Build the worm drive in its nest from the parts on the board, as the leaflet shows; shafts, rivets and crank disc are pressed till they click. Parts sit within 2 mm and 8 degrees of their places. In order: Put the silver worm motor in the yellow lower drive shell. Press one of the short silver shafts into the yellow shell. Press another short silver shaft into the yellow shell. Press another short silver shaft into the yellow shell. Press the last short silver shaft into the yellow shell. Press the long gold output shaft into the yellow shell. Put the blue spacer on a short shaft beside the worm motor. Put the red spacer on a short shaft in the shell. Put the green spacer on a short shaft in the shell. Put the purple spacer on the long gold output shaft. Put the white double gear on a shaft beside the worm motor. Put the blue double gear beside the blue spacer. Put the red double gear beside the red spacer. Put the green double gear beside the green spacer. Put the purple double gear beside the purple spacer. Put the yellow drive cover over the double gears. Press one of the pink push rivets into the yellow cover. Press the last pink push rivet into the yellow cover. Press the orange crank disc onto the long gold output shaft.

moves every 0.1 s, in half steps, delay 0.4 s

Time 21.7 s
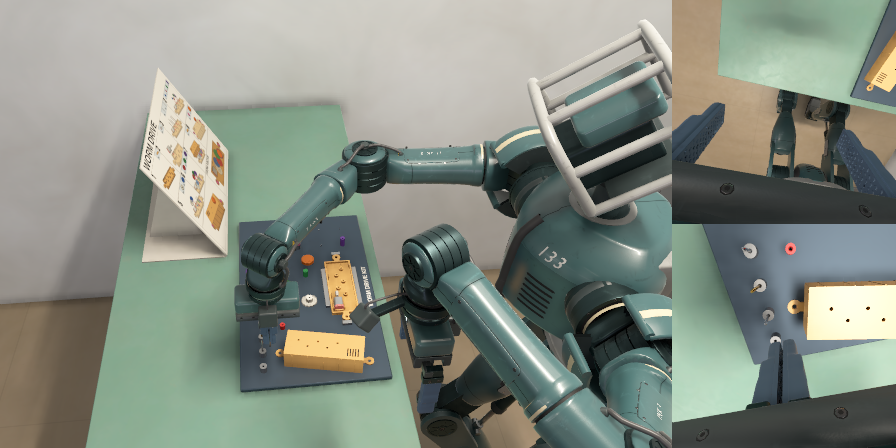C541 R474738444498600501599502512002e518683503 L530681383500600500488500599110e574645325

R567502582
R567502582
R567502580e552494585
R564506576e555496577
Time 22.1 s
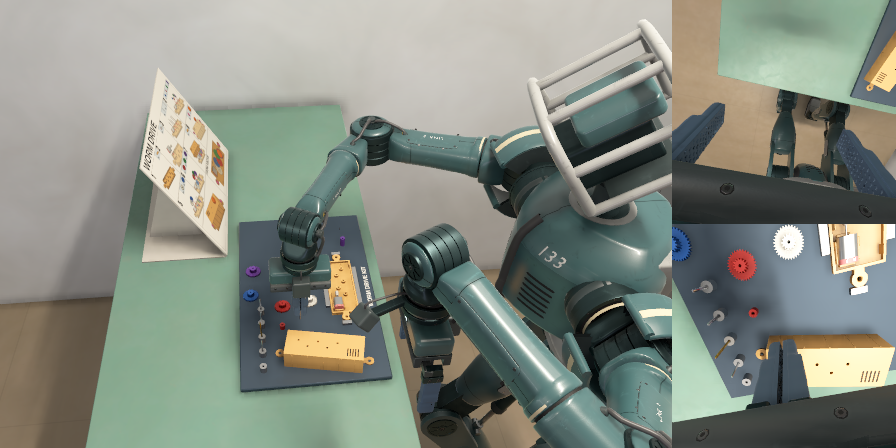C541 R490738463498600500599502512002e524683531 L530681383500600500488500599110e574645325

R551522562e549506560
R537540547e537510541
R519544524
R507538509
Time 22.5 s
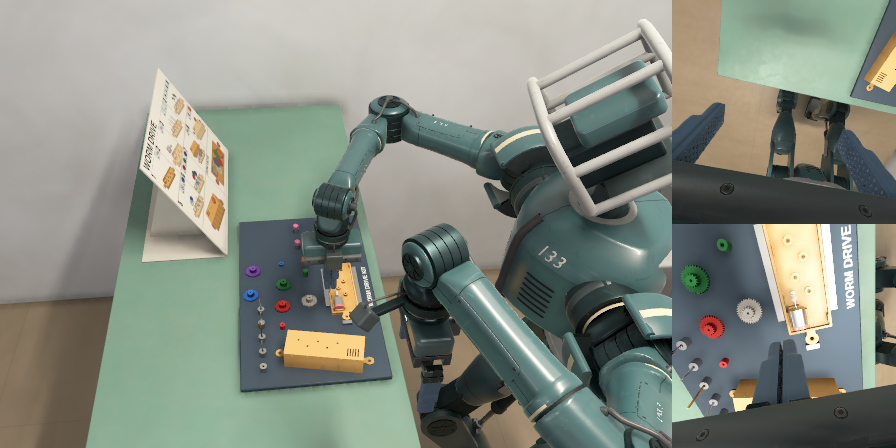C541 R503738479498600500599502512002e532682546 L530681383500600500488500599110e574645325

R502522502
R500508500
hold
hold
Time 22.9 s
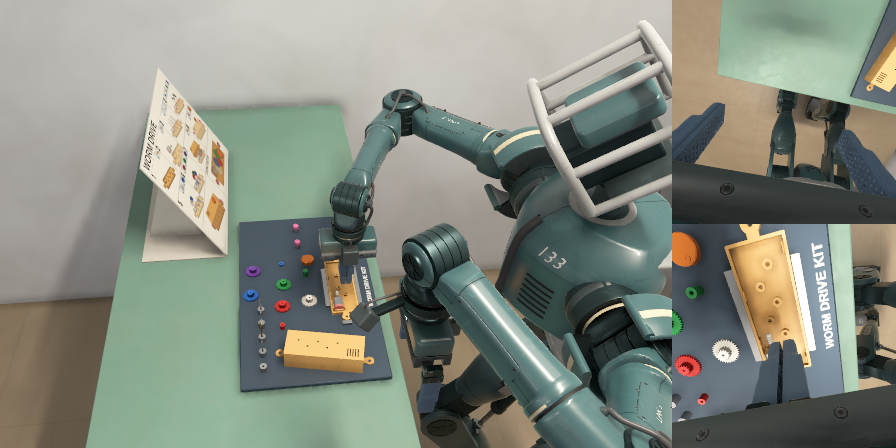C541 R510746487499600500599501512002e540684555 L530681383500600500488500599110e574646326

R500506498
R500512498
R500514500
R500512500
R500508500
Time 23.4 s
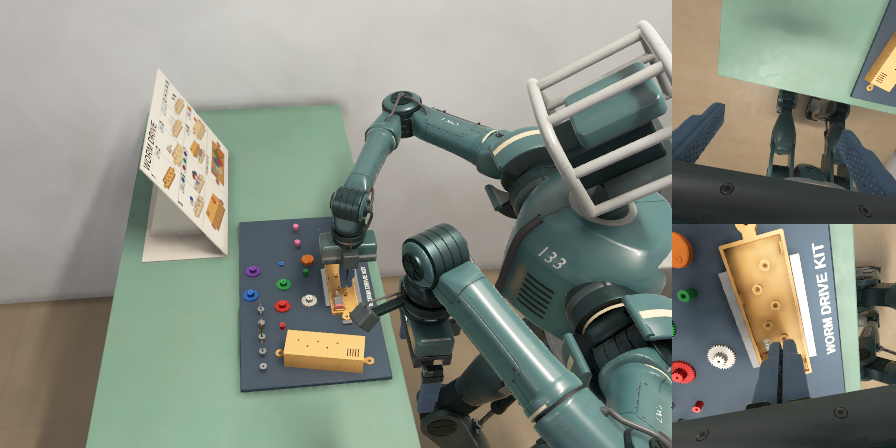C541 R510748487499600500599501512002e540685555 L530681383500600500488500599110e574645326

R500502500500498500500
R500502500
hold
hold
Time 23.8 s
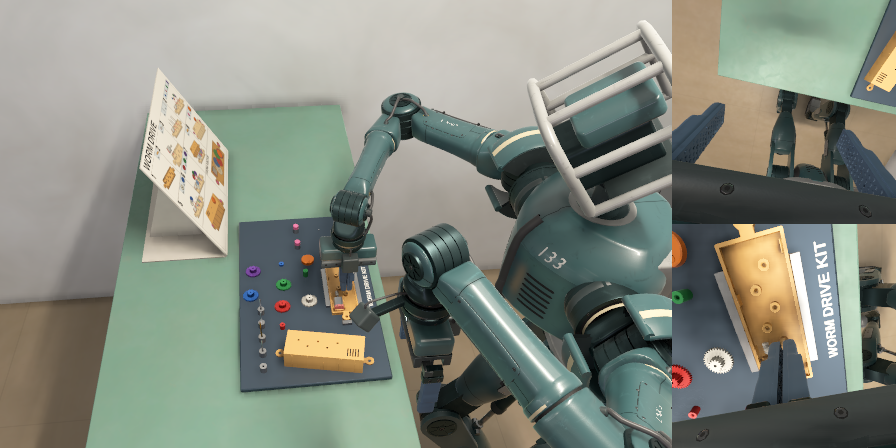C541 R510750487499600501599501512002e540686555 L530681383500600500488500599110e574645326

R500506500
R500510500
R500514500
R500518500
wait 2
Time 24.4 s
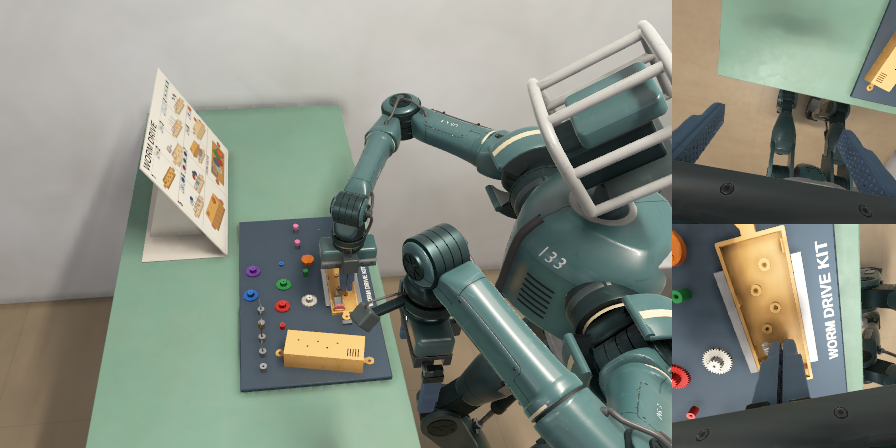C541 R510751487499600501599501513002e540686555 L531681383500600500488500599110e574645326

hold
R500510500
R500504500
R500498498
R500494498
hold
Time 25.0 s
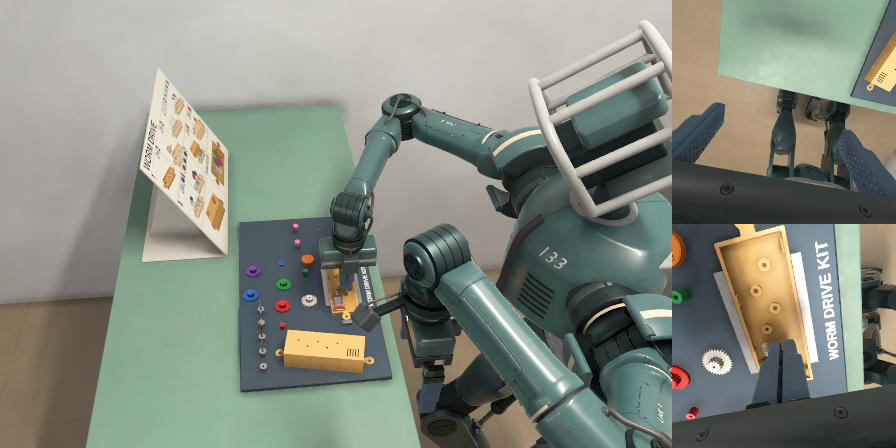C541 R510751487499600501599501512002e540687555 L531681383500600500488500599110e574646325

hold
hold
R500500498
R500504498500500500512
